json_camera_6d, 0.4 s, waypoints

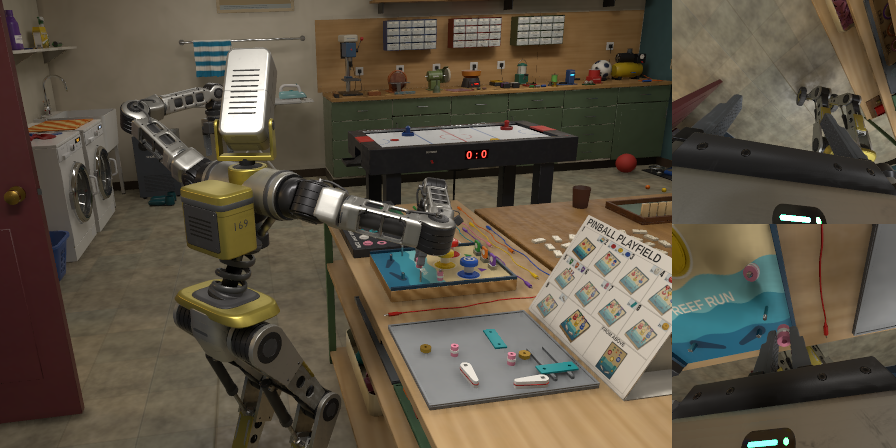R 239 102 1642, -15 95 29, 15 31 -94, 17. L -401 -241 1981, 3 95 32, 75 19 -63, 110. Base. Camera 748, -3 -95 -32
{"right": {"position": [0.239, 0.102, 1.642], "rotation": [0.978, 0.095, 0.186, 0.149, 0.307, -0.940], "gripper": 0.017}, "left": {"position": [-0.401, -0.241, 1.981], "rotation": [0.655, -0.261, 0.709, 0.755, 0.186, -0.629], "gripper": 0.110}, "base": [0.000, 0.000, 0.000]}

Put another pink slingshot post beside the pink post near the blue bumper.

{"right": {"position": [0.248, 0.097, 1.669], "rotation": [0.981, 0.083, 0.176, 0.142, 0.309, -0.941], "gripper": 0.010}, "left": {"position": [-0.401, -0.241, 1.981], "rotation": [0.655, -0.260, 0.709, 0.755, 0.186, -0.629], "gripper": 0.110}, "base": [0.000, 0.000, 0.000]}
